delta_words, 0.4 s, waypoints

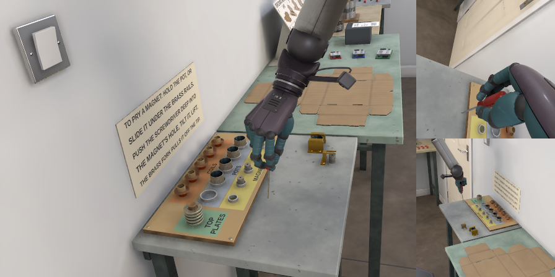R 63 420 710, -14 99 9, -68 -3 -74, 8, tips 15 37 124, 24 57 125, 6 62 125, -10 42 58, -22 42 52. Base. Camera 554, -7 44 89, 99 15 0

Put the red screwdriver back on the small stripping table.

R left 43 down 14 near 51 tipaway 3 ccw 18 tipleft 1 close 8t499508497i499498500m500493497r500501499l500500499 B500500500
